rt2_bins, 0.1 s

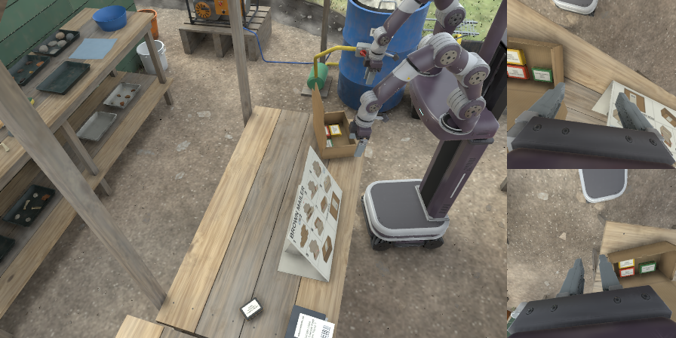R 330 -174 213, 11 0 -99, -1 100 0, 30. L 464 235 197, 12 0 -99, -1 100 0, 94. Base. Camera 800 1260 1288, 6 -65 -76, -100 0 -8

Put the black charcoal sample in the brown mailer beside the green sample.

0 128 128 128 128 128 128 173 126 137 132 128 128 128 0 128 128 128
